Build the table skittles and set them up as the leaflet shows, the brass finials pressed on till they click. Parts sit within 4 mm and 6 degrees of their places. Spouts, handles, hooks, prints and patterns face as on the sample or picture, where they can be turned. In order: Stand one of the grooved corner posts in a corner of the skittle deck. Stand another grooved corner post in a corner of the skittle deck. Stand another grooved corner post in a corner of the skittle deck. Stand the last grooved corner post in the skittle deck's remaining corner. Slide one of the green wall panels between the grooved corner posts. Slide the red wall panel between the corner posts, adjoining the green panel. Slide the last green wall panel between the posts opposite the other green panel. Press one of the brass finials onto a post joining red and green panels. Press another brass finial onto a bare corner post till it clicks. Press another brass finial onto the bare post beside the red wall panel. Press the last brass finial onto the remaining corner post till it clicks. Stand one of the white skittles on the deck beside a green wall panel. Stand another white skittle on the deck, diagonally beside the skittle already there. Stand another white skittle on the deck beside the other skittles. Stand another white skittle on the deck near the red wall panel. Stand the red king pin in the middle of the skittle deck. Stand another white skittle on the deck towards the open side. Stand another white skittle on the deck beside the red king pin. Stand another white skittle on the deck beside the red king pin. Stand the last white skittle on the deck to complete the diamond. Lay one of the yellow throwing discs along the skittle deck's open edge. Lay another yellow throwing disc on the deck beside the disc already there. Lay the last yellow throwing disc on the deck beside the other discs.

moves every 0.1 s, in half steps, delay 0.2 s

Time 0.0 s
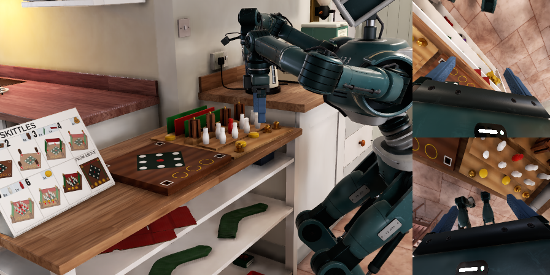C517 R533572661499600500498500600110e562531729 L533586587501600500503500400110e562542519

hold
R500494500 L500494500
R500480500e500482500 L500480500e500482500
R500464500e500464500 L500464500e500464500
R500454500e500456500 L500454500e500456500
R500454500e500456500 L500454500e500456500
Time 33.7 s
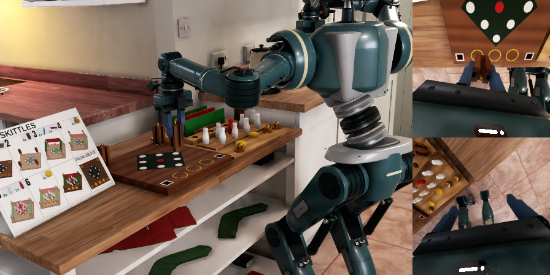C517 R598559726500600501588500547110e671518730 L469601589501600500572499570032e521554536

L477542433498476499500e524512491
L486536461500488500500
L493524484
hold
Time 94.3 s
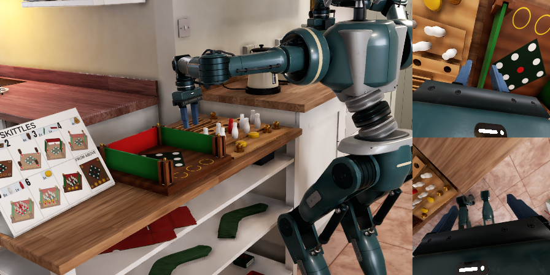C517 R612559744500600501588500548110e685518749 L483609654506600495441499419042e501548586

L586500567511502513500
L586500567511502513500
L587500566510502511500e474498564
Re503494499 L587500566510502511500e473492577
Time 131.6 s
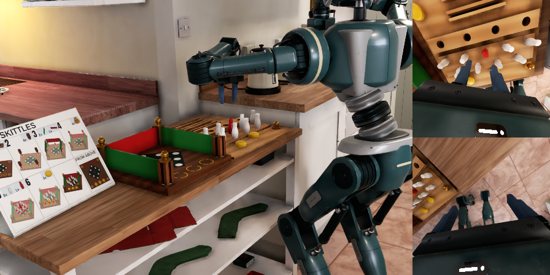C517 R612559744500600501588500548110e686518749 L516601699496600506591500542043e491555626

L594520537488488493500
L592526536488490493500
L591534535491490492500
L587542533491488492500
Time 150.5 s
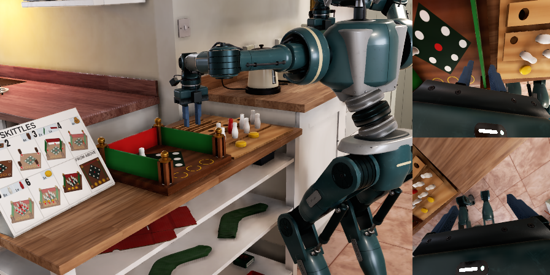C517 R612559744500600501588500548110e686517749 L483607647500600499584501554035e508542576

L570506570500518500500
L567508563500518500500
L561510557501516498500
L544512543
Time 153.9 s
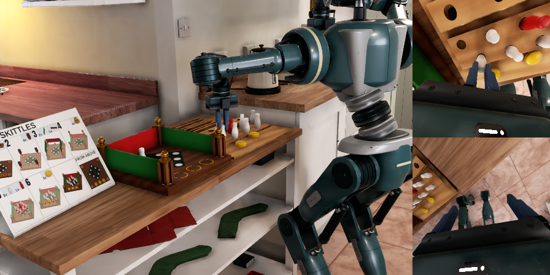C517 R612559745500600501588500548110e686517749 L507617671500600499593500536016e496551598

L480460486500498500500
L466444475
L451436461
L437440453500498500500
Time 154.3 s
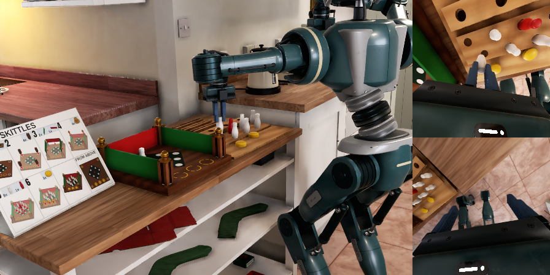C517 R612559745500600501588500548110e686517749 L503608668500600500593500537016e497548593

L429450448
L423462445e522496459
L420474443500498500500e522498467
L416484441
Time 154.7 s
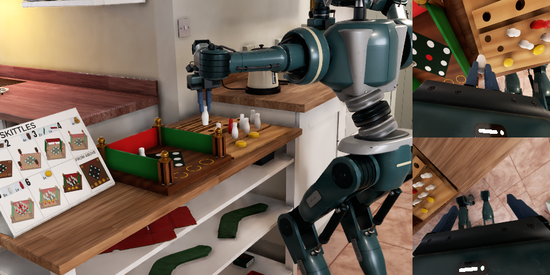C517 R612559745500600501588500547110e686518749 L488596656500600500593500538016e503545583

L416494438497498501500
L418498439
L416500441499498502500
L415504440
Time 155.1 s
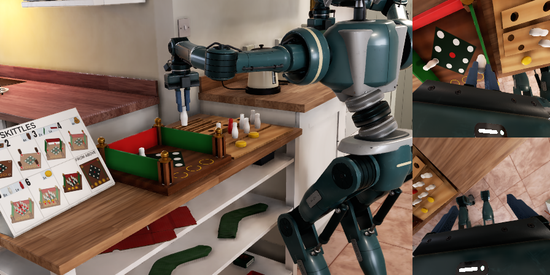C517 R612559745500600501588500547110e686518749 L469594643501600499592499539016e507543578

L415510440
L416516441499498502500
L423528445
L433540453500498500500
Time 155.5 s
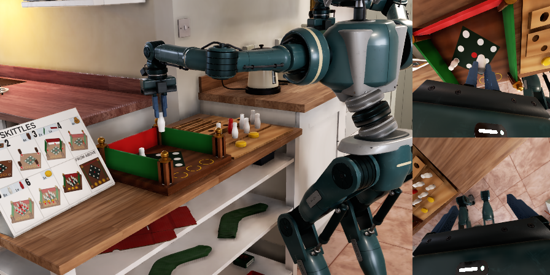C517 R612559745500600501588500548110e686518749 L451596629501600499591500540016e506543579

L449542465
L469536482
L486524492
L496510500
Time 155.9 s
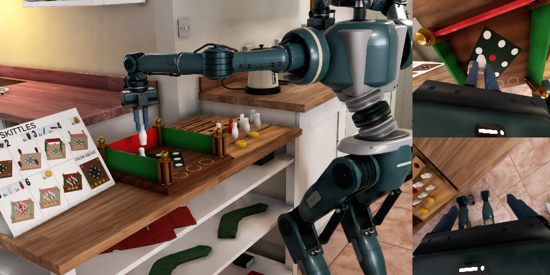C517 R612559745500600501588500548110e686518749 L440604621501600499591499541016e504544582

hold
hold
hold
hold
L500520500
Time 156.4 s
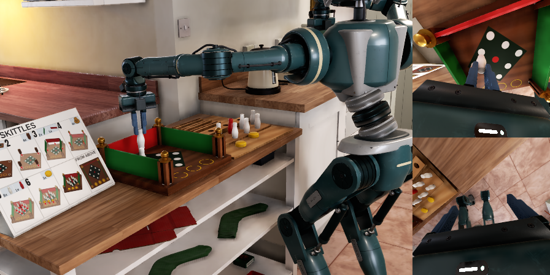C517 R612559745500600501588500547110e686518749 L439606620500600499591500541016e503544583

L502540501
L502546501
L500544500
L500534500
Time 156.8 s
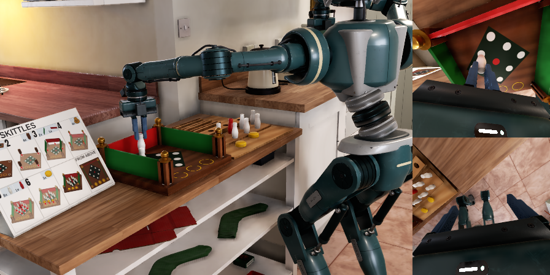C517 R612559745500600501588500548110e686518749 L439613620501600499591500541016e503545584

L500522500
L500510500
hold
hold
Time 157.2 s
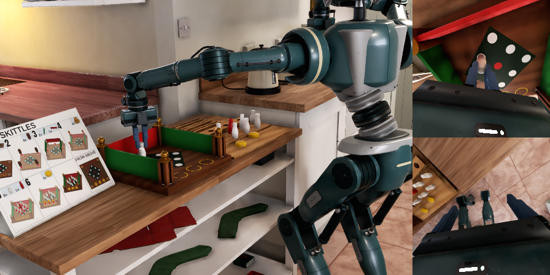C517 R612559745500600501588500548110e686518749 L439618620501600499591500541016e502545585

L500500500502500501519
hold
hold
L500500500
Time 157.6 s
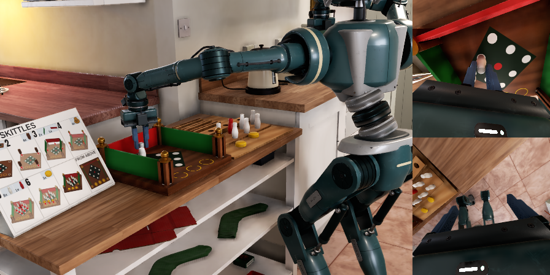C517 R612559745500600501588500548110e686518749 L439618620500600500591500541031e502545584

L500496500
L500490500
L500478500e501504494
L500468500e504504493
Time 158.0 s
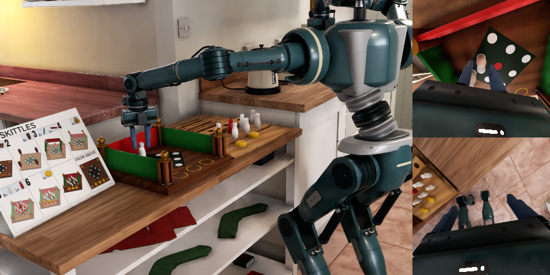C517 R612559745500600501588500548110e686518749 L439617620500600500591500541035e502545584

L504468505
L512478512
L527484525
L545484545
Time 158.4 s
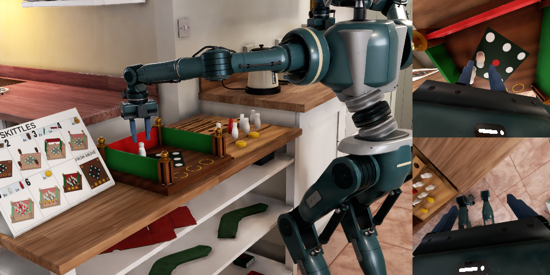C517 R612559745500600501588500547110e686518749 L440611621500600500591500541035e503545583

L560486559498502499500
L568490566
L572494571500502500500
L572496571
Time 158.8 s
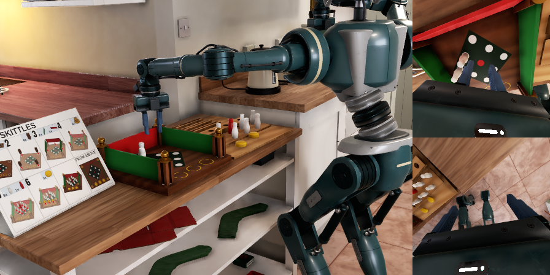C517 R612559745500600501588500547110e686518749 L452608634500600499591500540035e504544581

L572498571
L572498571501502498500
L572500571
L570500570500502500500
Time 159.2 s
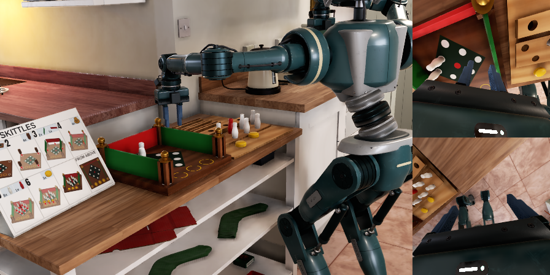C517 R612559745500600501588500548110e686518749 L468607650500600499592500539035e502545584

L569500571500502500500
L571502573501502498500
L572504571
L570504570500502500500
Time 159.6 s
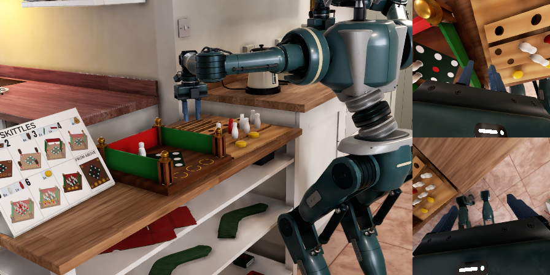C517 R612559745500600501588500548110e686518749 L482607664500600499592500538035e499547590

L568506569e477516566
L564510564501502498500e482510566
L551510551
L533512534
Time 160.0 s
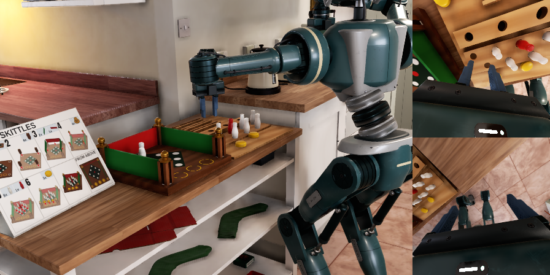C517 R612559745500600501588500548110e686517749 L497609680500600499593500537035e494552603

L518510517
L508504507
hold
hold
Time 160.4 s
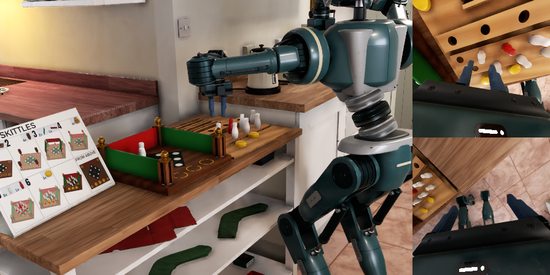C517 R612559745500600501588500548110e686518749 L503611686500600500593500537035e492554612

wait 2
L498520499
L501540498
L501544498
L500536500
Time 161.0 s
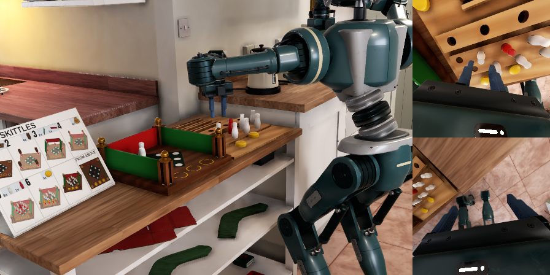C517 R612559745500600501588500548110e686517749 L504614686501600500593500537035e492555612

L500528500
L500522500
hold
L499502502
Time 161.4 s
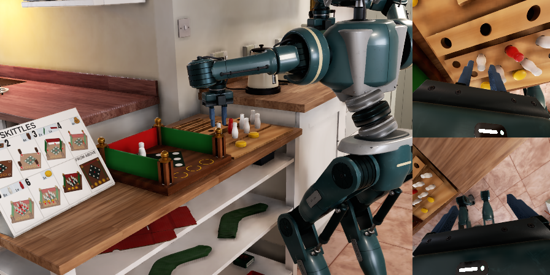C517 R612559745500600501588500548110e686517749 L504621686501600500593500537035e492556612

hold
L500500500
hold
hold
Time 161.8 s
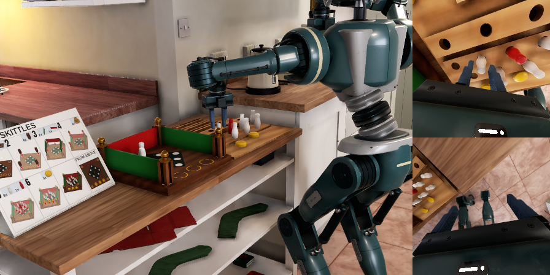C517 R612559745500600501588500548110e686517749 L504622686501600500593500537035e492556613

L500500500499500502477
hold
hold
hold
hold
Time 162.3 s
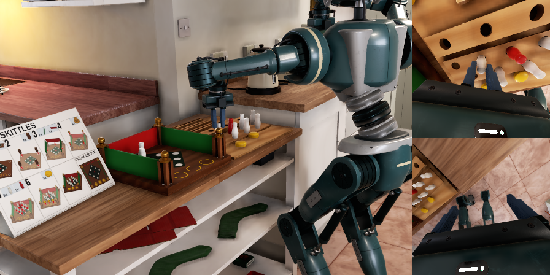C517 R612559745500600501588500548110e686517749 L504622686500600499593500537018e492557613

hold
L500498500501500498494
L500492500
L500484500500500500500
L500472500
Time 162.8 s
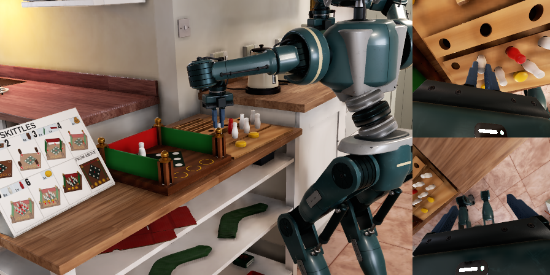C517 R612559745500600501588500548110e686517749 L504622686500600500593500537016e492556613

L498464499
L497464493
L492464486
L480450467
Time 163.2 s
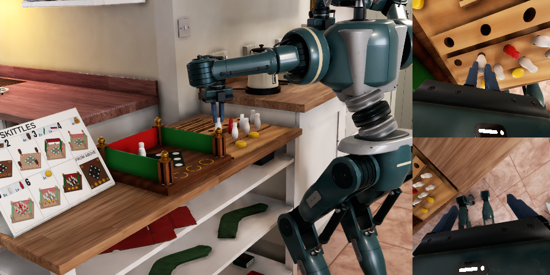C517 R612559745500600501588500548110e686517749 L503615685500600500593500536016e492555612

L470434449500498500500
L460434434
L452444425
L445458416
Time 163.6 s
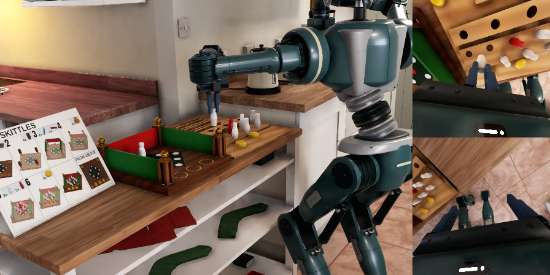C517 R612559745500600501588500548110e686517749 L497602675500600500593500537016e495550600

L444472411497498501500
L442484410
L442492410500498500500e542490434
L440498409500498500500e542494441
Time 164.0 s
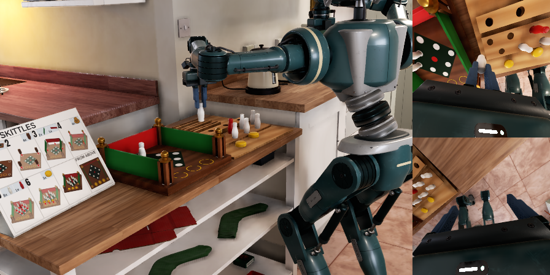C517 R612559745500600501588500548110e686518749 L487595658500600500592500538016e500546587

L441500407e540494449
L441502407499498502500
L442506410
L442512410500498500500
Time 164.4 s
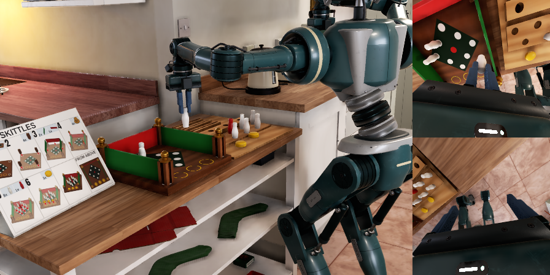C517 R612559744500600501588500548110e686517749 L472594635500600500592500540016e512543572

L444518411
L447532417499498502500
L453542430499498502500
L469540454e500504500
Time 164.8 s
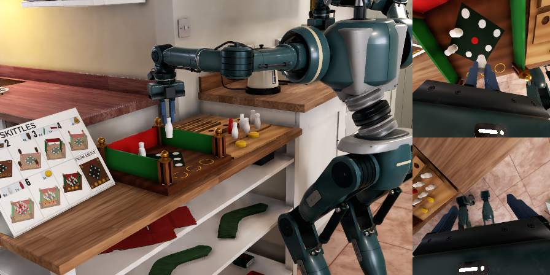C517 R612559744500600501588500548110e686517749 L460599615500600500591500541016e517541567

L486532477e500508500
L495516492
L498504499
L500500500
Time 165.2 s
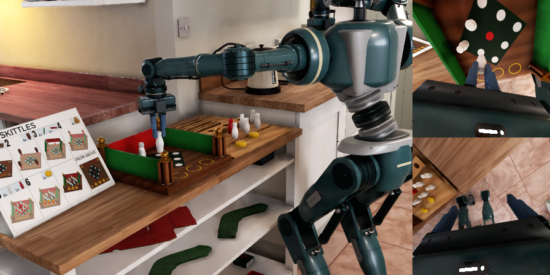C517 R612559745500600501588500547110e686518749 L456606608500600500591500541016e517542567

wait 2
L499520502
L499540502
L500546500
L500544500
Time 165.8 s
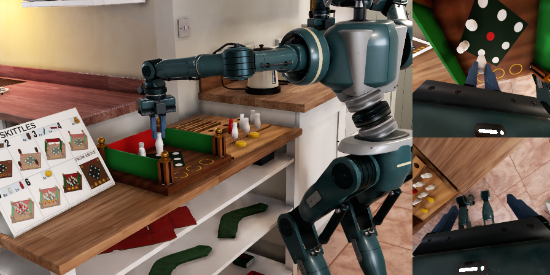C517 R612559745500600501588500548110e686518749 L456608608500600500591500541016e517542567

L500534500
L500522500
L502510501
hold
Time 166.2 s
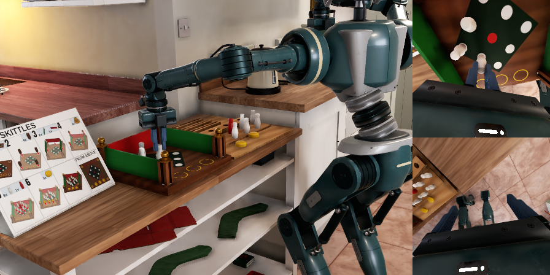C517 R612559745500600501588500548110e686518749 L456617608500600500591500541016e516543568

hold
hold
L500502500500500500519
hold
hold
